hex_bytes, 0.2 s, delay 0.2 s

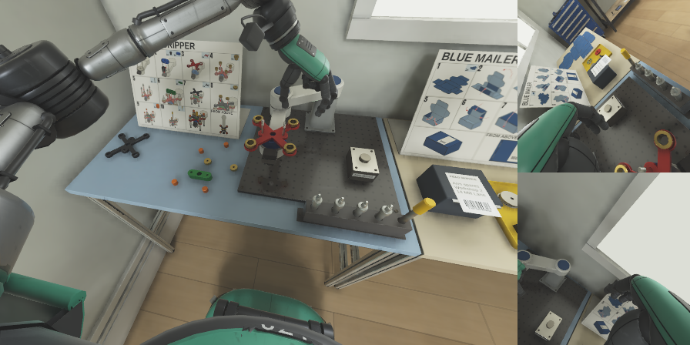R 289 -17 289, 1 100 0, 19 0 98, 96, tips 15 -12 123, 21 106 124, 4 106 125, -13 107 122, -28 104 102. L 92 258 383, 0 99 11, -96 -3 26, 63, tips 15 -9 124, 24 -85 125, 6 -88 125, -10 -40 66, -21 -39 60. Base. Head 11 45. Camera 481, -2 80 60, 100 3 0

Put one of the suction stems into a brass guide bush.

8008008008008008000008008008008008008008008008008008008008008008009916A68BE829848A7C8868007DD80180082C800800804801800800800800800800800800800800800
